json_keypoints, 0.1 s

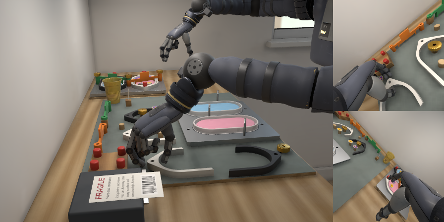R 519 -370 146, 0 1 -100, 97 26 0, 96, tips 15 -11 123, 24 104 125, 7 104 125, -10 40 66, -21 39 59. L 661 246 30, 0 0 -100, -100 -1 0, 34, tips 15 -22 124, 23 -71 126, 6 -71 126, -10 -40 66, -21 -39 59. Base. Camera 682 869 360, -8 -94 -33, -99 10 -3
{"right": {"points": [519.0, -371.0, 265.9, 463.4, -385.5, 145.7, 575.4, -355.2, 146.2], "thumb": [15.0, -11.0, 123.4], "index": [23.5, 104.0, 124.8], "middle": [6.6, 104.3, 125.3], "ring": [-10.0, 40.1, 66.0], "little": [-21.5, 38.7, 59.3]}, "left": {"points": [660.7, 246.6, 150.2, 633.6, 246.1, 30.2, 687.6, 246.4, 30.2], "thumb": [14.9, -22.3, 124.3], "index": [23.3, -71.4, 125.9], "middle": [6.2, -71.2, 125.5], "ring": [-9.8, -40.2, 66.5], "little": [-21.0, -39.4, 59.2]}, "base": [0.0, 0.0, 0.000]}

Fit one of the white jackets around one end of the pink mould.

{"right": {"points": [518.9, -371.0, 265.9, 463.3, -385.5, 145.7, 575.3, -355.2, 146.2], "thumb": [15.1, -11.0, 123.4], "index": [23.5, 103.9, 124.8], "middle": [6.6, 104.5, 125.3], "ring": [-10.1, 40.4, 65.4], "little": [-21.2, 38.6, 59.2]}, "left": {"points": [660.0, 246.9, 143.7, 633.1, 246.4, 23.7, 687.1, 246.6, 23.8], "thumb": [15.2, -22.7, 124.6], "middle": [6.1, -70.9, 125.4], "ring": [-9.9, -40.2, 66.6], "little": [-20.7, -39.4, 59.2]}, "base": [-0.2, 0.0, 0.000]}
